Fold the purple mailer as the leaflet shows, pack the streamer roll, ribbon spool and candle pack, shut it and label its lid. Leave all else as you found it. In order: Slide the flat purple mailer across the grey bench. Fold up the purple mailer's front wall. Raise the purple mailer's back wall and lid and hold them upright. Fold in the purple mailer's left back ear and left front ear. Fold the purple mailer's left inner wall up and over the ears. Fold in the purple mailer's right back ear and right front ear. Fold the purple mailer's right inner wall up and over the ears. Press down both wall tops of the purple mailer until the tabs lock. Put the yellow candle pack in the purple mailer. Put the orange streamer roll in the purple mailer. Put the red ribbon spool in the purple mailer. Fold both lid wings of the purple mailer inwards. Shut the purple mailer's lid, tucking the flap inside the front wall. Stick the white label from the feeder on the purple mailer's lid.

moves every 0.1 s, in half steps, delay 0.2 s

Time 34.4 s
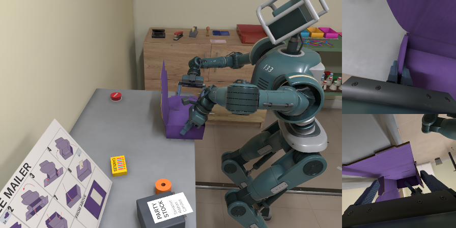C533 R524680562485558420598500482110e599659645 L514679491447585502504500600009e552599423

R482500422500488500500
R490500414
R496500411
R499500408 L501508504502500500500
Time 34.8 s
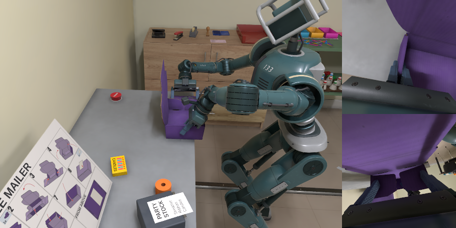C533 R518680549498558419600500497110e583665633 L514679491447585501504501600009e552599423

R498500431
R499500467
R500502518
R502502569
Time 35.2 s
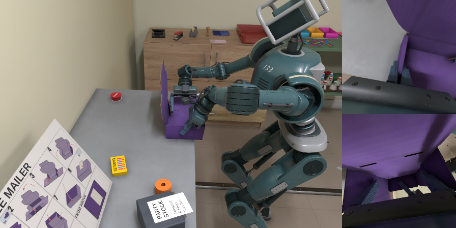C533 R518680532497558418600500496110e575668624 L514679491447585502504500600008e552599423

R503502600
R502500606
R502502604
R502502604
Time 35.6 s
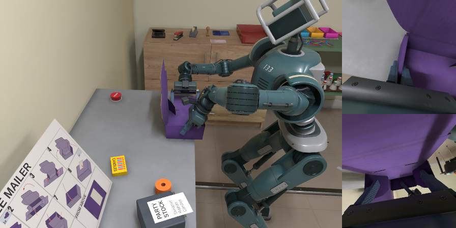C533 R518680548497558418600500496110e580666631 L514679491447585502504500600009e552599423

R503500582
R500500537 L502508500
hold
hold
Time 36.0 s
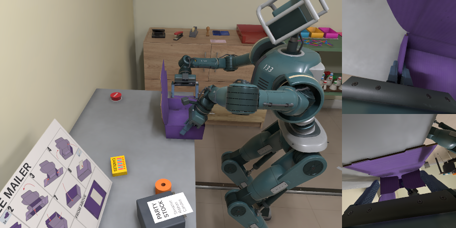C533 R519680567497557418600500496110e589661639 L514679491447585502504500600008e552599423

R500502500
hold
R516502517504500501460 L504508499
R547502544508500500460 L506508501500502500500
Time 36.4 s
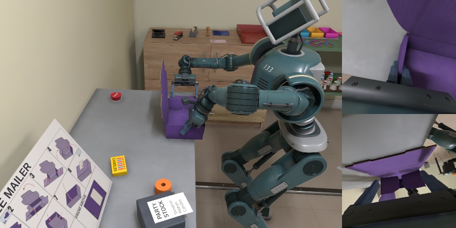C533 R519680567497557418600500496110e589661640 L514679491447585502504500600008e552599423

R570502564512500499460 L510508500
R578504568514500499467 L512508499500502500500
R578506568514500499500 L510508498
R578508570512500499500
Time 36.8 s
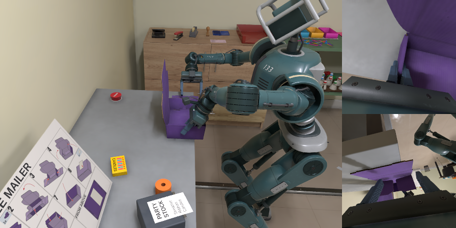C533 R530680577496563423600501496083e599656646 L515679491447585502505500600008e552599423

R564528553510500498500
R540562523508500498500
R519570485504498501500
R506548445501494504500
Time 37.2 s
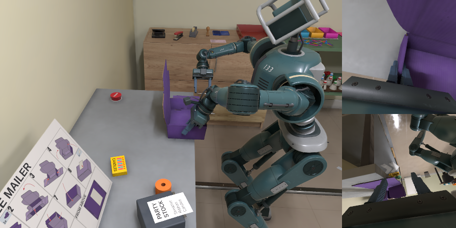C533 R545685590497570429600500495064e616638655 L516679491447585503505500600008e552599422

R496500437501488512500
R490448459503478522500
R485420471503468530500 L503508503502502500500
R475422465502462536500
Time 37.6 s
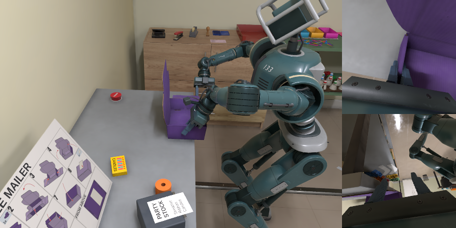C533 R546691581496571430600507502063e615644654 L516679490447585502505501600009e552599422

R464428461505458538500
R460430452509458537500
R456438443513458536500
R456448444514458536500
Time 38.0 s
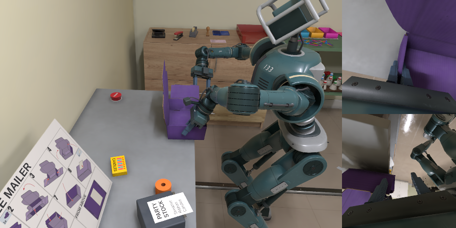C533 R540674574497573431590532530063e607648651 L516679491447585502504501600009e552599422

R457462440516456535500
R458476434516456535500
R462492435518456533500
R466506442521456530500
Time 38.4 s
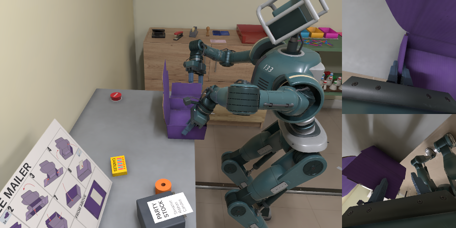C533 R531664561498580440564547560063e584654640 L516679491447585502505500600009e552599422

R471516453523456528500
R475522465523458529500
R478528476526464533500
R478532487529470534500
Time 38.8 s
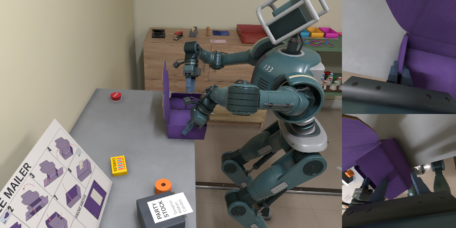C533 R524665549498588453528545585063e567653627 L516679491447585502505500600009e552599422

R480534494533480535500
R484536504538494538500
R488536509540506540500
R490534511540514540500
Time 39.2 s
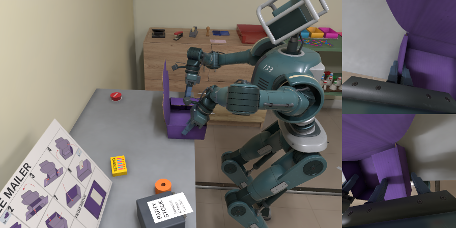C533 R520672547481595474500526596064e561651622 L516679491447585502505500600009e552599423

R492532508538518540500e480492474
R494530508538520538500e469472466 L502508500
R494524501530516530479e467462465
R493518489e476470475
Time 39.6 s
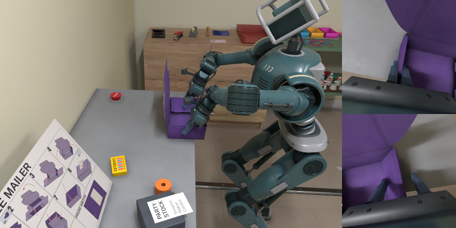C533 R518678548452587505506497600064e558649618 L516679491447585502505500600009e552599423

R494512491503502503471e489482488
R498506500e497484503
R500504508500500498490e500482510
R499504506500500498490e500484510
